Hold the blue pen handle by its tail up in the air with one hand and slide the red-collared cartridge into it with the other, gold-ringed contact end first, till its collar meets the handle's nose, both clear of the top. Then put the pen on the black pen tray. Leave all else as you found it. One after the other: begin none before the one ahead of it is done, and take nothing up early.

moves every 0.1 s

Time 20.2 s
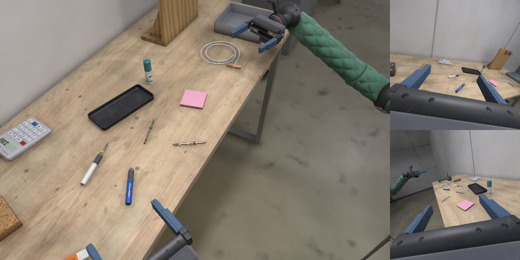C548 R540648479425507435434502576110e684707478 L470627313437507578578497563110e552662159

R501499500500500500460 L502498500500500500460
R500499497504500503460 L501498503500500500460
R499499494510500507460 L499498508500500500460
R496499488519500512460 L496499516500500500460
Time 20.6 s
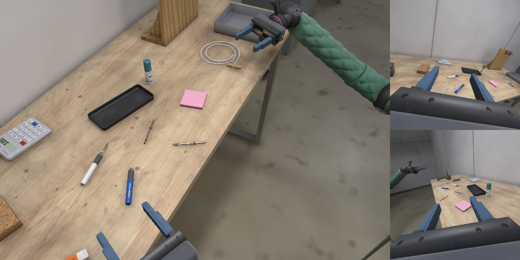C548 R539648478424509435435489575060e683708477 L470627315438507578578496563070e550661160

R492499482530499518460 L494500524500500500471
R490499478538498523500 L492503533500501501500
R489499475543497525500 L490506541501502501500
R490500476541496523500 L489509540503505502500e457470519
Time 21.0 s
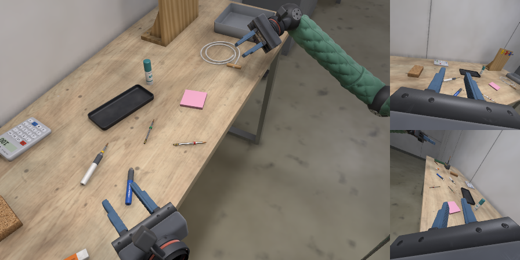C548 R534649468422519441446432550030e679710476 L465630330439506579579496561045e534655167

R491500479538494521500 L491510534505509504500e468474515
R492500481536494519500 L493511528506512505500e476483513
R493500481534493518500 L494510521506513505500e483499513
R493501481534492517500 L495509517506513504500e488514512
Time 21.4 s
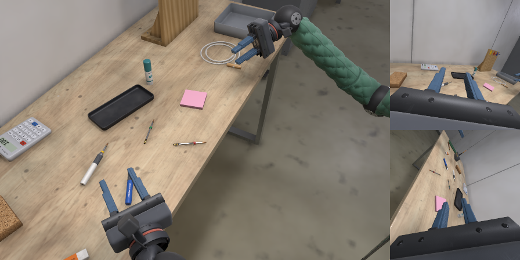C548 R530650459421528446466406500030e674709476 L461635342453495588588497547045e524649172

R492501479537491518500 L495509516505514504500
R491502479541489518500 L496510516505516504500
R490503477544486519500 L496511517504518504500
R490504477545485519500 L496513517503519504500
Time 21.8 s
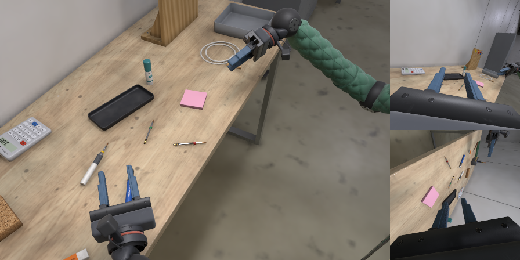C548 R525651450421539452496420441030e670706478 L458640349476487596597500524045e520659179

R491505477545483518500 L495513516501519504500
R492505478545482517500 L495514515499519503500e479510524
R492505478544481515500 L496515515496518503500e478508525
R492506479543479514500 L497518515492516502500e477502525
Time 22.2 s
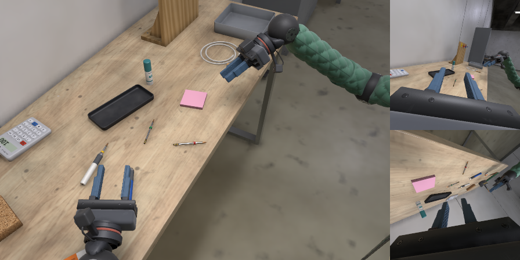C548 R520654440423549461531476408030e665700483 L456647356503489599600505498045e512663188

R491506479544477513500 L497519514488513501500e477496524
R492507479544476512500 L498520512485510501500e480494520
R493507479542475511500 L499519510483507501500e482492517
R493507479542474510500 L499517508481504500500e483486514
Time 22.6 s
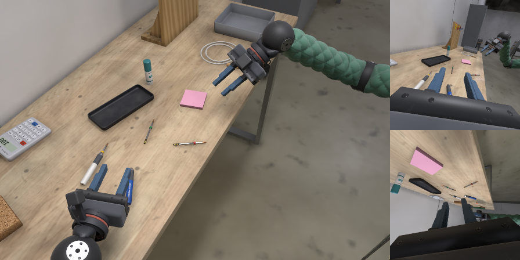C548 R516658431426560469561539431030e658690488 L454657361517511598598503483045e505660195

R492508480542472509500 L500516505480502500500
R492509479542470508500 L501515503480500501500
R493509480541469507500 L501515502481498501500
R494510481539469506500 L501513501481497501500
